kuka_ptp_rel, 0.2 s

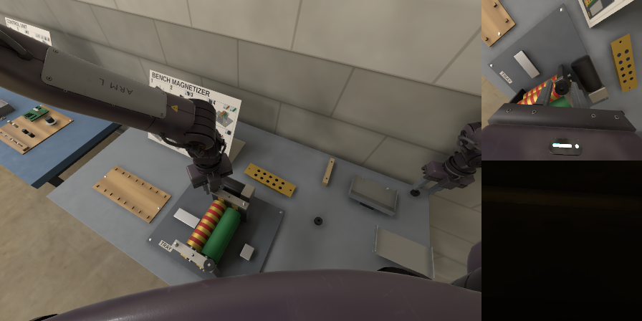R joints 77 65 -122 32 -57 32 95, 383 -711 875, 0 0 -100, -45 -89 0, 39. L joints 120 7 -134 108 -44 17 -156, 422 35 978, 0 0 -100, 31 -95 0, 36. Torso joints 810. Base. Camera 128 -13 1511, 58 -7 -81, -12 -99 0

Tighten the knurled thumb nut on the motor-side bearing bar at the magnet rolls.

R: PTP_REL {A1 -0.05, A2 -0.06, A3 -0.03, A4 -0.10, A5 0.03, A6 0.08, A7 0.01}
L: PTP_REL {A1 -2.95, A2 2.24, A3 3.58, A4 -0.69, A5 -4.84, A6 -1.42, A7 21.40}
